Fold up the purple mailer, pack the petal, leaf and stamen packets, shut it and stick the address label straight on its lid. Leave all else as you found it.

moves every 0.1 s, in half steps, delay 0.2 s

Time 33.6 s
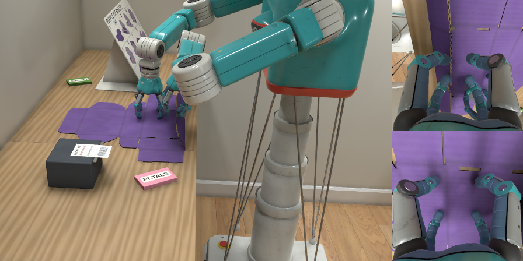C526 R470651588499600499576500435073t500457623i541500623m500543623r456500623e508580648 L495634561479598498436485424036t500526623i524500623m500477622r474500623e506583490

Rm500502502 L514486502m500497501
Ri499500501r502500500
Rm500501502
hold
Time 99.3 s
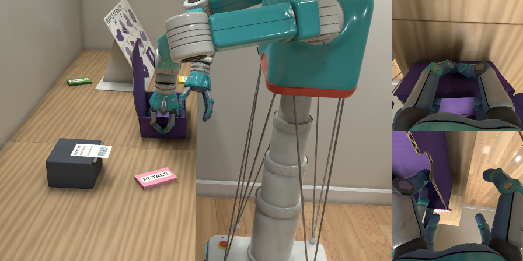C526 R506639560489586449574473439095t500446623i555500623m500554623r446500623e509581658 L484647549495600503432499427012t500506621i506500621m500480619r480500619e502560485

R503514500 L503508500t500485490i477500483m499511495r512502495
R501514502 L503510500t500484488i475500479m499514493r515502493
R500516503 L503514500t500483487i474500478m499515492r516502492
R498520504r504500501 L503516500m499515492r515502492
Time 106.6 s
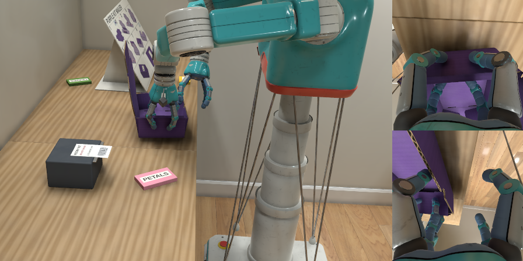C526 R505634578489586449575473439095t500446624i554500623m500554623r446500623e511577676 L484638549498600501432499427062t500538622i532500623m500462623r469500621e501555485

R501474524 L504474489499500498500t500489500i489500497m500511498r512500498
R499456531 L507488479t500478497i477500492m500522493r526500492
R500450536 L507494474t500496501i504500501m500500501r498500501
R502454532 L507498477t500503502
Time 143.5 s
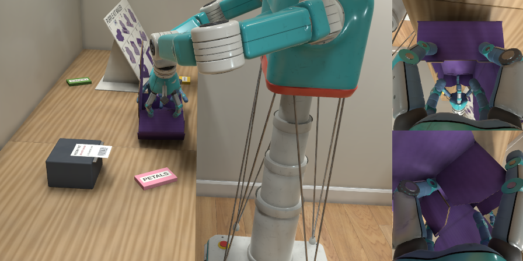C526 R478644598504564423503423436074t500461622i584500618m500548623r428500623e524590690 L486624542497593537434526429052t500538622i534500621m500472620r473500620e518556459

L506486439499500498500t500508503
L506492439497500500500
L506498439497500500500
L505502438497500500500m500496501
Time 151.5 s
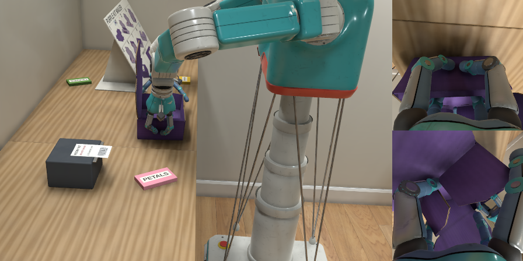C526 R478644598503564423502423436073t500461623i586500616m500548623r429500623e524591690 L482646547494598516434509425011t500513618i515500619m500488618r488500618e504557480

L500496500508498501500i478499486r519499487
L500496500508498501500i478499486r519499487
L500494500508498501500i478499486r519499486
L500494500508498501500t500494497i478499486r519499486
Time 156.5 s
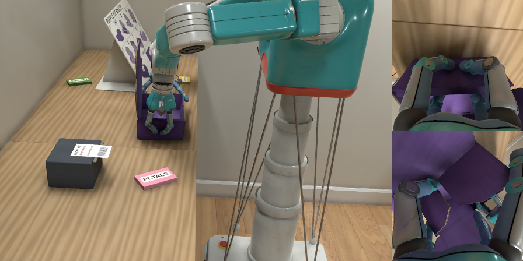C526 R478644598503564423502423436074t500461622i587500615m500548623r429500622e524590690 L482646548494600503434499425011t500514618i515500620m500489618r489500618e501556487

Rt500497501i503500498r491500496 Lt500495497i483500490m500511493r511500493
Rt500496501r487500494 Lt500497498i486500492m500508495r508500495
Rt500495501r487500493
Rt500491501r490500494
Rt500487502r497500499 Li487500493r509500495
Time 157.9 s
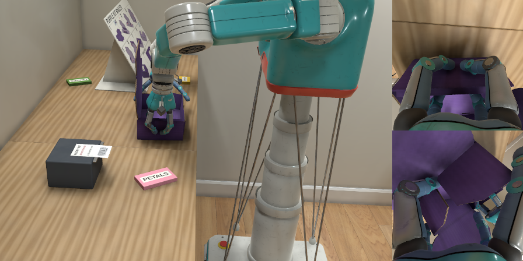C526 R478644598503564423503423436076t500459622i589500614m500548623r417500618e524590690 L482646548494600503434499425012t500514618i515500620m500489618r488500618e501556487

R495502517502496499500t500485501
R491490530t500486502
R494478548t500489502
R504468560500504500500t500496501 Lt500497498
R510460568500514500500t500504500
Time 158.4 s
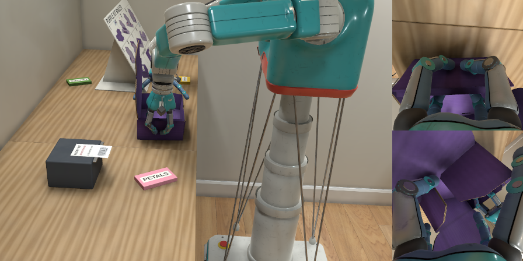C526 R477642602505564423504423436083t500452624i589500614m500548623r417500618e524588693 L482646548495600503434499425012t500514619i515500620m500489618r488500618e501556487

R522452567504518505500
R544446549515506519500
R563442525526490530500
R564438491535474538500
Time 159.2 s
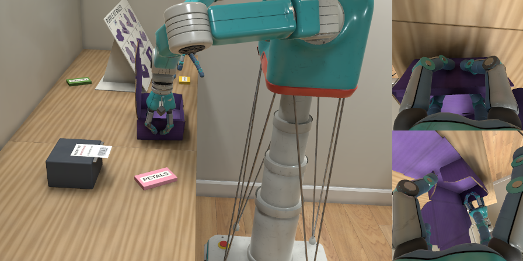C526 R492621613488580442533448421081t500453624i589500614m500548623r417500618e527564708 L482646548495600503434499425012t500514619i515500620m500489618r488500618e501556487

R502494493502496503500 Lm499509495
Li486500492m499510494r510500494
Li487500493m499509495r509500495
R502498496501496502500t500487499i472500509m500511500r523500505 Lm499509495
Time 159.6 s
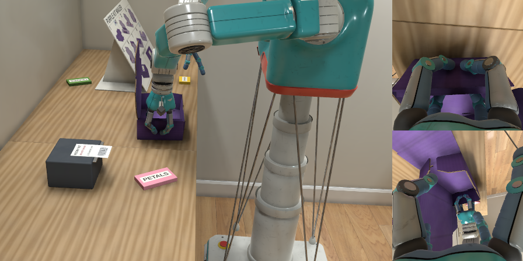C526 R492619609487583446544456422081t500453624i589500614m500548623r417500618e524563705 L482646548495600503434499425012t500514619i515500620m500489618r489500618e501556487

R506502482507488505500i473500510 Lm499509495
R514504463513478510500i475500507 Lm499509495
R522506447520466515500r507500501 Lm499509495
R527510433524456517500 Lm499509495
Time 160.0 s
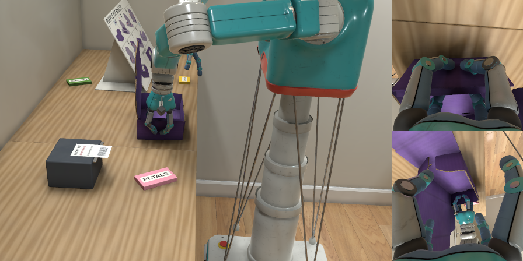C526 R493619607489585448550460423101t500442624i567500622m500557624r436500622e521563701 L482646548494600503434499425012t500514619i515500620m500489618r489500618e501556487

R529512427525452519500i498500500e442488403 Lm499509495
R530512425524448517500 Lm499509495
R530512425524446514500 Lm499510494r510500494
R531512422525446513500 Lm499509495
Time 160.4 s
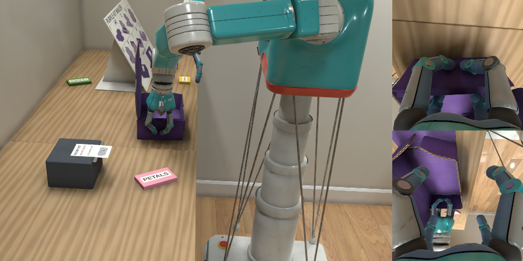C526 R499622592492592461577481439105t500441623i560500623m500559623r440500623e509561681 L482646548495600503434499425012t500514619i515500620m500489618r488500618e501556487

R531512422526446510500 Lm499509495
R531510422523444507500 Lm499509495
R529512424521446504500 Lm499509494
R528512425518450504500 Lm499509494
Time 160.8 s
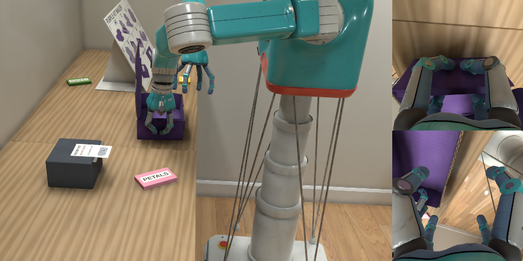C526 R506626575497597477596496474105t500441623i559500623m500559623r440500623e503559655 L482646548494600503434499425012t500514619i515500620m500489618r489500618e501556487

R518510432512464503500 Lm499509494
R509508440507478502500 Lm499509494
R499508447 Lm499509494
R495508455500498500500 Lm499509494
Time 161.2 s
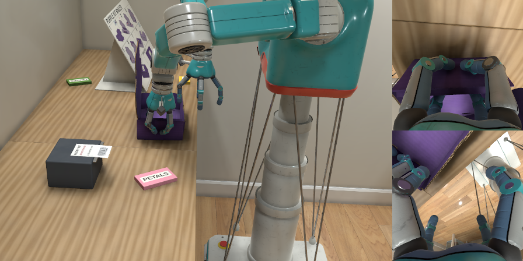C526 R510629560501599489600500505105t500441623i559500623m500559623r440500623e505559635 L482647548494600503434499425012t500514619i515500619m500489618r489500618e501556487

R489510470 Lm499509494
R486512483 Lm499509494
Lm499509494
R499500498 Lm499509494
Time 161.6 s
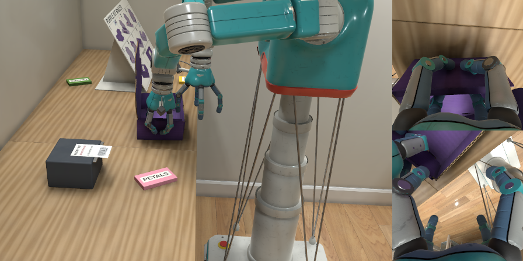C526 R509631552501599489600500508105t500441623i559500623m500559623r440500623e507562627 L482647548494600503434499425012t500514619i515500619m500489618r489500618e501556487

Lm499509494
Lm499509494
R503500498 Lm499509494
R505506493 Lm498509494
R507512492 Lm498509494
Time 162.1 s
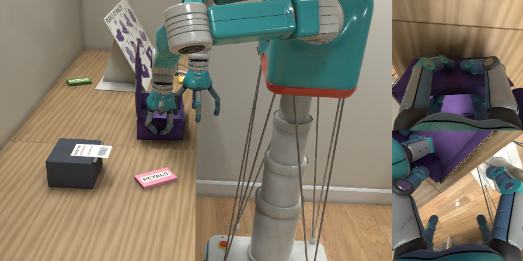C526 R508632551501599489600500508105t500441623i559500623m500559623r440500623e507562627 L482647548494600503434499425012t500514619i515500619m500489618r489500618e501556487

R506514495 Lm498509494
R504512499 Lm498509494
Lm498509494
R500506500 Lm498509494
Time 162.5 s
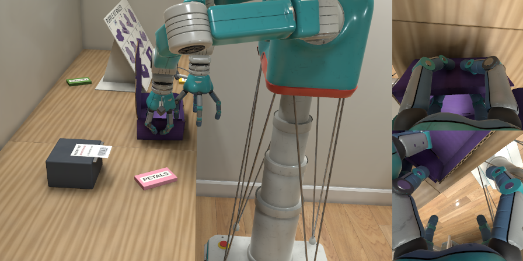C526 R509635550501599489600500508105t500440623i559500623m500559623r440500623e508564626 L482647548494600503434498425012t500514619i515500619m500489618r489500618e501556487

Lm498509495
Lt500496497i485500491m498511493r512500492
Lt500493496i482500489m498514491r515500490
Lt500491495i479500487m498517489r517500488
R501506502 L500500500m498517488
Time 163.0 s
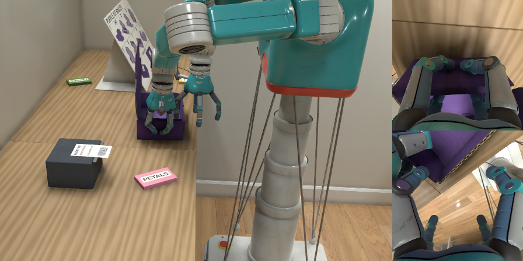C526 R509635550499599489600501507105t500440623i559500623m500559623r440500623e508563626 L482647548494600503434498425012t500514618i515500619m500489618r489500618e501556487

R502512503 L500504500m498517488
R502518503 L500508500i479500486m498517488
R502524503t500501501 L502512499t500491494m500516489r517500489
R504530505 L502516499
R502534506t500503502 L502520499
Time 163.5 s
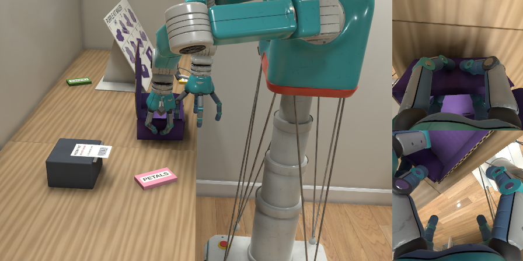C526 R509635550498599488600503507107t500439622i559500623m500559623r440500623e508564626 L482647548494600503434498425011t500514618i515500619m500489617r489500618e501556487

R501536504t500505502 L502524499
R498534504t500507503
Rt500508503
Rt500510503
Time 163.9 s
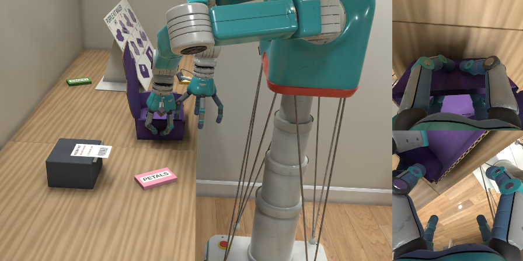C526 R510637550494599487600507507110t500435622i559500623m500559623r440500623e508564626 L482647548494600503434498425011t500513617i515500618m500488618r488500618e501556487

Rt500511503
Rt500512504
Rt500512504
Rt500513504
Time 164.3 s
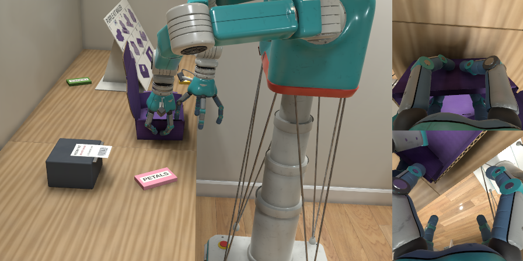C526 R510637550493599487599508507110t500436622i559500623m500559623r440500623e508564626 L482647548494600503434498425011t500513617i515500618m500488618r488500618e501557487

Rt500513503
Rt500514503
Rt500514503
Rt500515503 L501514502t500496499i484500493m500511494r512500493
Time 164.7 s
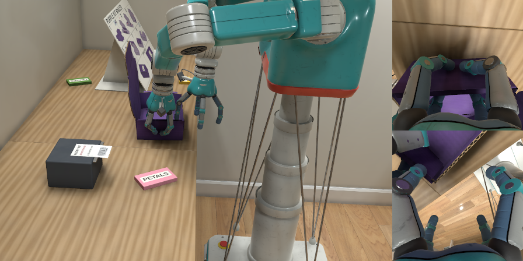C526 R510637550493599487599508507108t500437623i559500623m500559623r440500623e508564626 L482647548494600503434498425011t500513617i515500618m500488618r488500618e501557487

R499532506t500515503 L501504502t500499500i489500496m500507497r507500496
Rt500516503 L501498502t500501501i492500498m500503498r503500498
R502534506t500515502 L501498502t500503502i496500499m500501499r501500499
Rt500515502 Lt500504502i499500500m500498500r499500500
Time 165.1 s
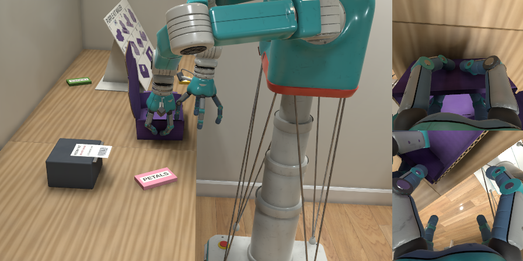C526 R509637550493599487599508507107t500439623i559500623m500559623r440500623e508564626 L482647548494600503434498425013t500514618i514500618m500488619r488500619e501556487

R505536506t500515502 Lt500505502i502500501m500497501r497500501
Lt500505502m500496502r496500502
Rt500515502 Lm500496502
Rt500516502 Lt500500501i499500500m500499500r499500500
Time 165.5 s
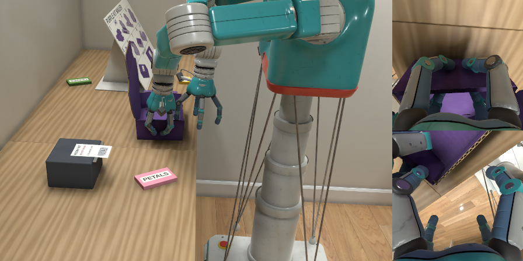C526 R509637550492599487599509507106t500439623i559500623m500559623r440500623e508564626 L482647548494600503434498425021t500520620i516500620m500485619r485500620e501556487

Lt500498500i497500500m500501500r502500499
Lt500496499i495500499m500505499r505500498
R504528505t500517503 Lt500503502i507500503m500494503r494500503
R502514503 Li509500503
R501500502 Li510500504
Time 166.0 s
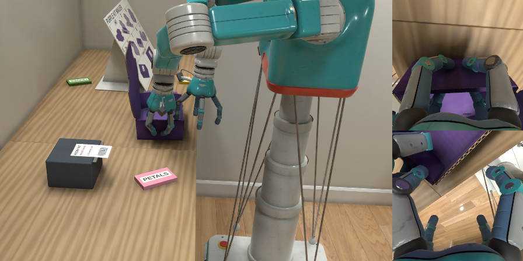C526 R509637550492599487599508507106t500439623i559500623m500559623r440500623e508564626 L483647548494600503434498425021t500519621i516500620m500485620r485500620e501556487

R504486502t500516502 Li504500502
R510474503 Li500500501
R512466506t500504500 Li498500499
R509470505t500490498
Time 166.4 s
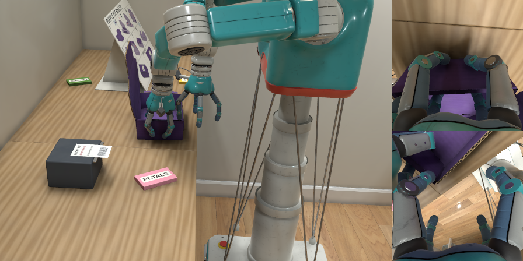C526 R509634550499599489600502508091t500454626i559500623m500559623r440500623e508563626 L482647548495600503434499425031t500523623i524500624m500478623r478500623e501556487

R505484503t500486498
hold
Rt500494499
hold
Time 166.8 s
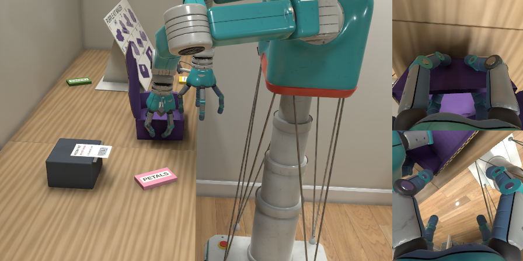C526 R511630551501599489600500508102t500443624i559500623m500559623r440500623e507561627 L482647548494600503434499425031t500523623i522500623m500478623r478500623e501556487

R503496510t500504500i496500500m500496500r505500500 L502498499t500495500i496500500m500504500r504500500
R503492533
R503488562498502501500t500504500i496500500m500496500r505500500 L500496497t500495500i496500500m500504500r505500500
R501484586496508501500t500504500i493500501m500493501r507500501 L499496498500498500500t500495500i495500500m500505500r505500500
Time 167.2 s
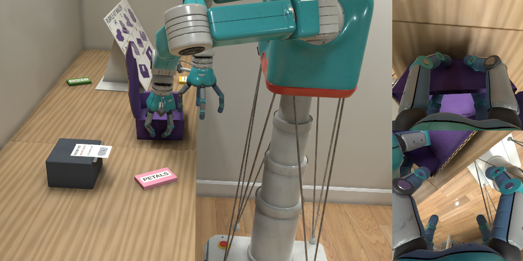C526 R511630554501599489600500508099t500444623i557500623m500556623r443500623e506560630 L482647548494600503434499425026t500519623i520500623m500480623r480500623e501556487

R491482596486526498500t500499500i498500500m500499500r501500500 L499494498t500495500r505500500
R480482592472550494500t500501500i494500500m500494500r507500500 Lt500495500i495500500m500505500r505500500
R471484586461568490500t500508500i485500499m500485499r515500499 L502496499t500498500i495500500m500505500r500500499
R469484580458574485500t500500499i502500500m500502500r498500500 L502496499t500500499i495500500m500501500r499500500
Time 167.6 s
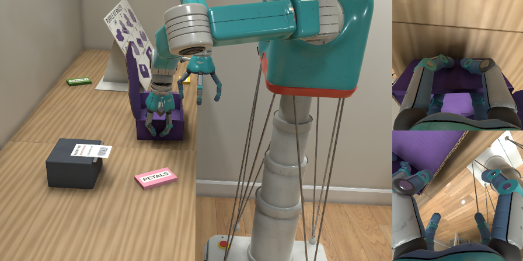C526 R508626573499597478599498487093t500446623i552500624m500552624r448500623e503559656 L482647547494600503435499424017t500515624i516500623m500484623r484500624e501556486

R470486569461566482500t500498500e543530632 Lt500491495i489500494m500511494r513500494
R477490551468550485500e541522598 L499494498t500482490i479500486m500522486r525500486
R485492532479532489500t500498500e532518564 Lt500477485i471500477m500531477r533500476
R494496515491514495500 Lt500479486r531500477
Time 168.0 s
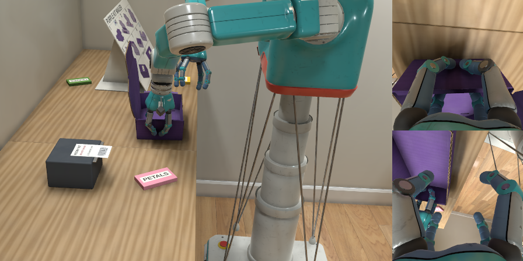C526 R501623588493588452581478447093t500446623i552500624m500553624r448500623e511565684 L481646547495600503435499424011t500512622i512500622m500487622r487500623e501556486

L502498499
hold
Lt500480487
hold
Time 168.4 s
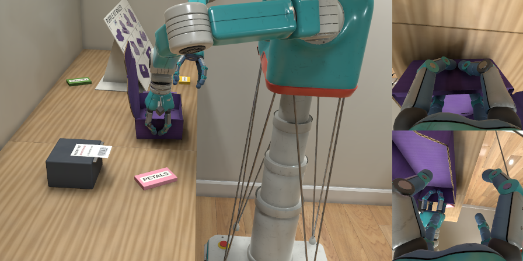C526 R500623590492586449577473443095t500446623i554500624m500554624r446500623e513566688 L481646547495600503435499424010t500511622i512500622m500488622r487500622e501555486

hold
L503496500
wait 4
L503498498
L503496498500502500500
hold
L503496500500502500500
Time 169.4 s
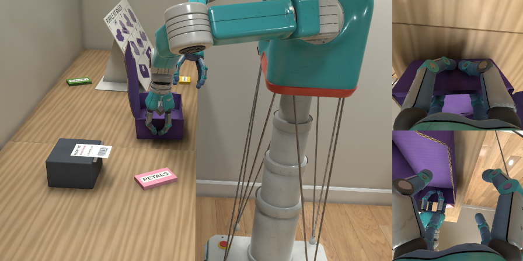C526 R500623590492586449577473443095t500446623i554500624m500554624r446500623e513566688 L482646547495600503435499424010t500511622i512500622m500488622r487500622e501555486

hold
L502498499500502500500
hold
L503498498501502502500
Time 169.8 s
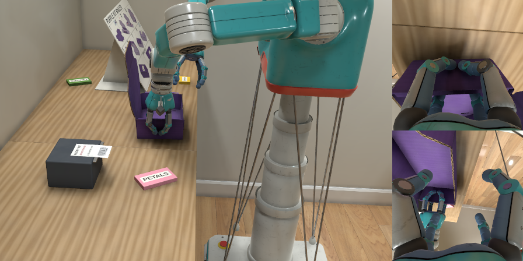C526 R500623590492586449577473443095t500446623i554500624m500554624r446500623e513566688 L482646547495600503434499425010t500511622i512500622m500488622r487500622e501555486

L503496498501504502500
hold
L503496500500502500500
hold
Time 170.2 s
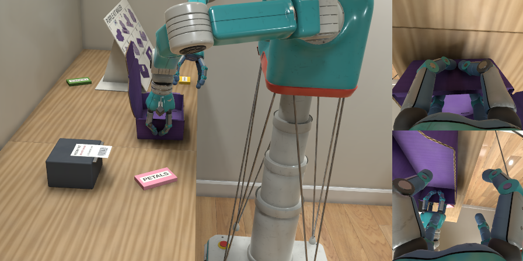C526 R500623590492586449577473443095t500446623i554500624m500554624r446500623e513566688 L482646546494600503432498427010t500511622i512500622m500488622r487500622e501555485

L502496499500502500500
L503496498
L503498498500502500500
hold
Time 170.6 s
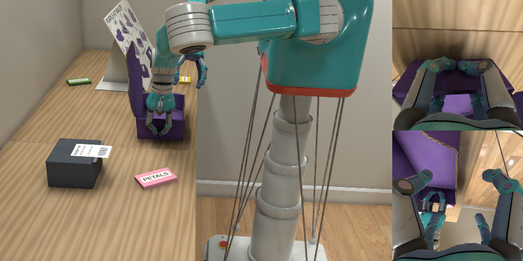C526 R500623590492586449577473443095t500446623i554500624m500554624r446500623e513566688 L482646546495600503431498427010t500511622i512500622m500488622r487500622e501555485

L503496500502502499500t500481488i472500478m499529478
L503496500m499529478
L502496499501502502500m499529478
L502496499501504502500m499529478
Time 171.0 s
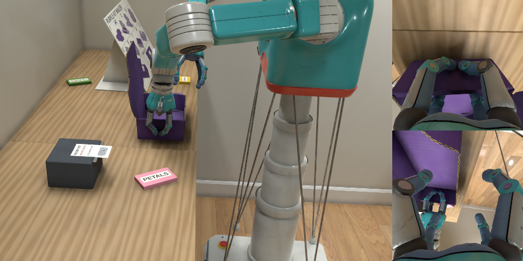C526 R500623590492586449577473443095t500446623i554500624m500554624r446500623e513566688 L482646546495600503430499428010t500511622i512500622m500488622r487500622e502555485

Lm499529478
L504498499500502500500m499529478
Lm499529478
Lm498529478
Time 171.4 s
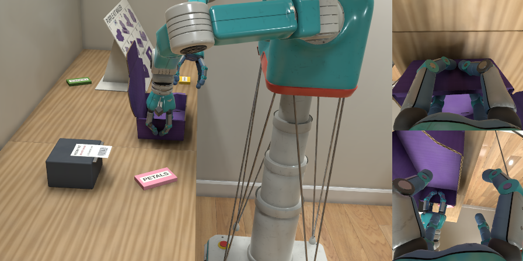C526 R500623590492586449577473443095t500446623i554500624m500554624r446500623e513566688 L482646546495600504429499430010t500511622i512500622m500488622r487500622e502555484

Lm498529478
Lm498529478
Lm498529478
Lt500485491i477500484m499523484r524500484
Lt500495498i492500496m499509496r509500496
Lt500501500i501500500m500499500r499500500
Lt500502500i502500500m500498500r498500500
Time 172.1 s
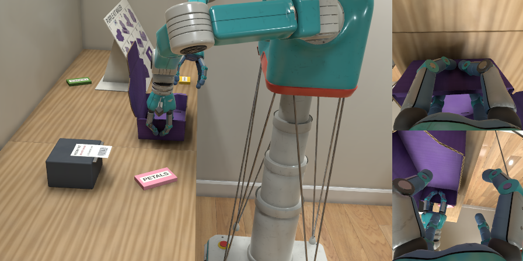C526 R500623590492586449577473443095t500446623i554500624m500554624r446500623e513566688 L483646546495600503429499430010t500511622i512500622m500488622r487500622e502555484

Lt500503500i503500500m500497500r497500500
Lt500504499i504500499m500496499r497500499
Lt500514500i513500500m500487500r487500500
Lt500522500i522500500m500479500r477500499
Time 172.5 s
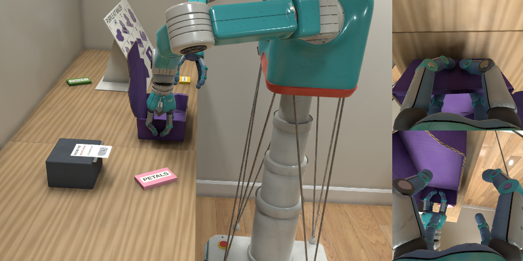C526 R500623590492586449577473443095t500446623i554500624m500554624r446500623e513566688 L483646546495600504429499430017t500515623i515500622m500484623r484500623e502555484

Lt500525501i526500501m500474501r473500500
Lt500526500i528500500m500472500r473500500
Lt500519500i521500500m500479500r480500500
Lr488500500
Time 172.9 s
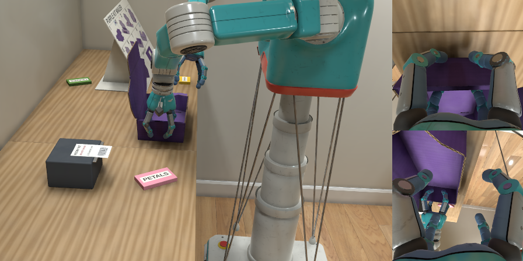C526 R500623590492586449577473443095t500446623i554500624m500554624r446500623e513566688 L483646546495600504429499430062t500539623i537500623m500463623r462500623e502555484

Lt500505500
hold
hold
hold
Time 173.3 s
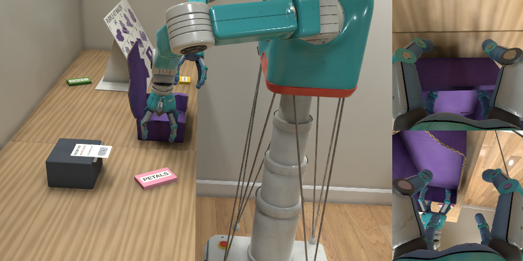C526 R500623590492586449577473443095t500446623i554500624m500554624r446500623e513566688 L483646546495600504429499430094t500554623i554500623m500446623r446500623e502555484

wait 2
L500494500
R499498506504500499500 L500482500499502498500
R494498512509502498500 L502466499498502497500
R491500517510502497500 L503448500496500495500
R487502523513502497500 L502438506495500494500
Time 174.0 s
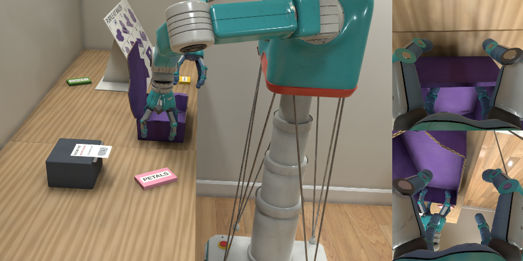C526 R500623591492587452577475441095t500446623i554500624m500554624r446500623e513565688 L483642545496600503428499430094t500554623i554500623m500446623r446500623e502553484

R485502530518502496500e497492500 L505444529e493466523
R483502534522502496500e492476493 L511462553e487478541
R482502535523504497500 L515478567
R480502536523504497500 L514492570501500502500
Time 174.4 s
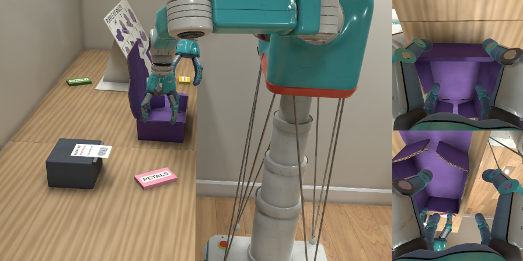C526 R496624597494593463575480437095t500446623i554500624m500554624r446500623e512562687 L484632551499600501428500431094t500554623i554500623m500446623r446500623e500546488

R481504538525504496500 L511518560
R480502539525504496500 L508542542
R478504537525504496500 L506556521503500500500
R480504536525504496500 L504556505
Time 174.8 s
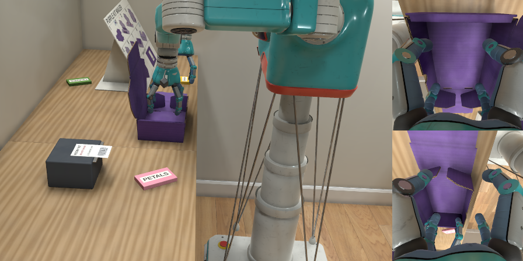C526 R492626606496598481573489432095t500446623i554500624m500554624r446500623e510557685 L486636564498600501428499431094t500554623i554500623m500446623r446500623e497550500

R480504536525504496500 L503544500
R480504536525504496500 L502528499
R482504535523502497500 L502522499
R483508531522502498500 L502518499
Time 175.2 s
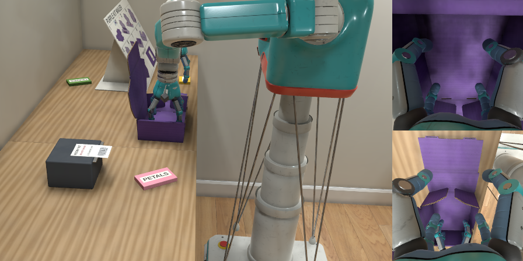C526 R487627614499600499570500429095t500446623i554500624m500554624r446500623e508555681 L486646565499600502428500431094t500554623i554500623m500446623r446500623e497558501

R489514519514502499500 L503518500
R497520505 L503518500
R500520500503500500500 L502518499
R500514497 L502516499
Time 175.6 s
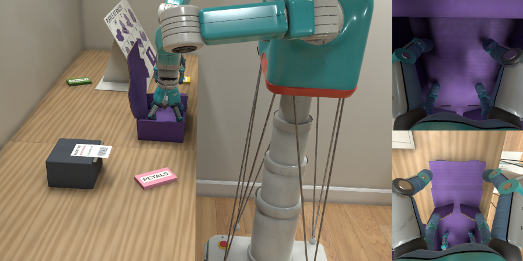C526 R484631619501600510570506428095t500446623i554500624m500554624r446500623e507556679 L486651565498600502428500431094t500554623i554500623m500446623r446500623e497561502

L502516499i499500501
R500500497 Li499500502
L503514498
Li498500502
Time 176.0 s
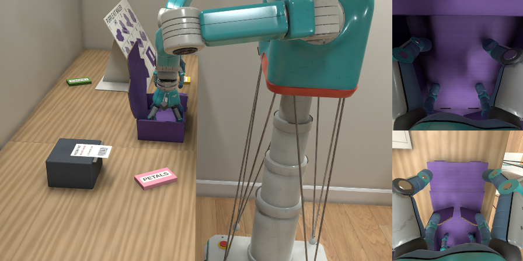C526 R484633619501599510570507429095t500446623i554500624m500554624r446500623e507557678 L486651565499600501428500431095t500554623i555500622m500446623r446500623e497561503

R500500500 Li498500503m500499501
R503518498
R505538491500502500500
R505540473 Li498500502
R501528456 Li497500502
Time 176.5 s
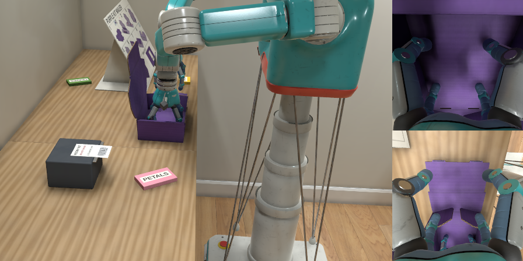C526 R485637618501599510569507428095t500446623i554500624m500554624r446500623e507560676 L486651565500600501428500431095t500554623i555500623m500446623r446500623e497561503

R499514447
R499504447 Lm500498500
R499500447
R499498447m500501499
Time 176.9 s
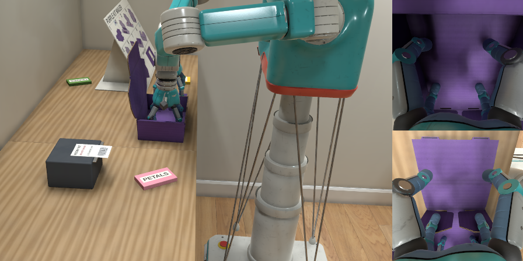C526 R485642608501599510569507428094t500446623i554500624m500553624r446500623e505564667 L486651565500600501428501431095t500554623i555500623m500446623r446500623e497561503

R500496452r499500500
R500496464
R500496497m500503499e499490498 Li496500502
R500496536
